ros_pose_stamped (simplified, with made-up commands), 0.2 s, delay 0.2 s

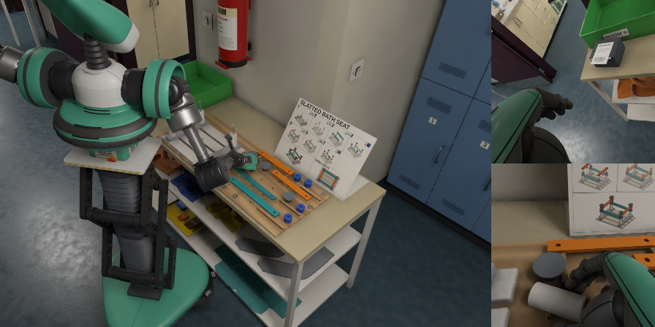R 361 -400 28, 50 26 -83, 47 -88 1, 42, tips 15 18 125, 24 75 126, 7 75 125, -10 41 66, -22 39 59. L 328 378 331, 0 0 -100, -100 -1 0, 96, tips 15 12 123, 21 -106 124, 4 -106 125, -13 -107 122, -28 -104 102. Base. Camera -1022 -634 1220, 75 13 -65, 18 -98 2
right_pose: {position: {x: 0.3610, y: -0.4005, z: 0.0278}, orientation: {x: -0.927, y: -0.234, z: -0.285, w: 0.069}}
right_gripper: {position: 0.0423}
right_thumb: {thumb_x: 0.0153, thumb_y: 0.0179, thumb_z: 0.1248}
right_index: {index_x: 0.0239, index_y: 0.0749, index_z: 0.1257}
right_middle: {middle_x: 0.0068, middle_y: 0.0754, middle_z: 0.1252}
right_ring: {ring_x: -0.0096, ring_y: 0.0407, ring_z: 0.0656}
right_little: {little_x: -0.0215, little_y: 0.0394, little_z: 0.0592}
left_pose: {position: {x: 0.3283, y: 0.3784, z: 0.3309}, orientation: {x: 0.710, y: -0.704, z: -0.001, w: 0.003}}
left_gripper: {position: 0.0960}
left_thumb: {thumb_x: 0.0151, thumb_y: 0.0120, thumb_z: 0.1231}
left_index: {index_x: 0.0211, index_y: -0.1057, index_z: 0.1242}
left_middle: {middle_x: 0.0040, middle_y: -0.1062, middle_z: 0.1253}
left_ring: {ring_x: -0.0125, ring_y: -0.1069, ring_z: 0.1215}
left_little: {little_x: -0.0281, little_y: -0.1044, little_z: 0.1022}
base: {forward: 0.0000, left: 0.0000, turn_left: 0.000}

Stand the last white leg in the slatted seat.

right_pose: {position: {x: 0.3610, y: -0.4008, z: 0.0280}, orientation: {x: -0.927, y: -0.234, z: -0.284, w: 0.068}}
right_gripper: {position: 0.0116}
right_thumb: {thumb_x: 0.0154, thumb_y: 0.0321, thumb_z: 0.1249}
right_index: {index_x: 0.0239, index_y: 0.0630, index_z: 0.1257}
right_middle: {middle_x: 0.0068, middle_y: 0.0615, middle_z: 0.1252}
right_ring: {ring_x: -0.0097, ring_y: 0.0407, ring_z: 0.0653}
right_little: {little_x: -0.0213, little_y: 0.0394, little_z: 0.0586}
left_pose: {position: {x: 0.3283, y: 0.3784, z: 0.3308}, orientation: {x: 0.710, y: -0.704, z: -0.001, w: 0.003}}
base: {forward: -0.0001, left: 0.0000, turn_left: 0.000}
